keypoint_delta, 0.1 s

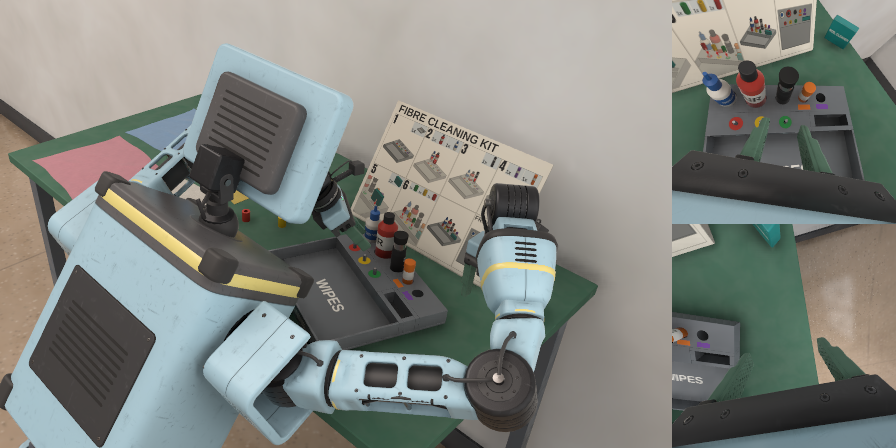R 321 779 925, 0 100 0, 71 0 -70, 89. L 96 790 1128, 61 79 12, 17 1 -98, 40. Base. Camera 920, 3 56 83, 100 -6 0

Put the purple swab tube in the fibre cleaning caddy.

R500500500 L467498531491501473507502484
